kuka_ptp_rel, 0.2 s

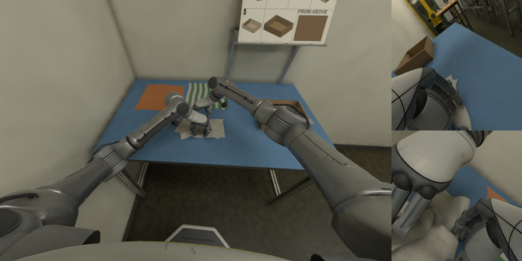R joints 66 17 -56 53 94 -65 -57, 721 28 817, -2 1 -100, -5 100 1, 43, tips 14 20 134, 25 78 136, 6 80 135, -11 80 132. L joints 38 23 -36 97 64 -78 -33, 607 25 818, 1 -3 -100, -8 100 -3, 35, tips 14 -24 135, 25 -75 135, 6 -74 135, -11 -75 131. Torso joints 721. Base. Head 5 50. Camera 132 7 1415, 64 6 -77, 9 -100 0

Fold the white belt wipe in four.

R: PTP_REL {A1 -0.02, A2 0.02, A3 0.00, A4 0.05, A5 -0.02, A6 0.00, A7 0.03}
R: GRIP(33.3)
R: SET_thumb({thumb_x 0.1, thumb_y 1.0, thumb_z 0.1})
R: SET_index({index_x 0.0, index_y -3.5, index_z 0.0})
R: SET_middle({middle_x -0.1, middle_y -3.6, middle_z 0.0})
R: SET_ring({ring_x 0.0, ring_y -4.2, ring_z 0.0})
L: GRIP(29.4)
L: SET_thumb({thumb_x -0.9, thumb_y 4.0, thumb_z -0.8})
L: SET_index({index_x 0.0, index_y 3.7, index_z 0.0})
L: SET_middle({middle_x 0.0, middle_y 4.6, middle_z 0.0})
L: SET_ring({ring_x 0.0, ring_y 3.6, ring_z 0.0})
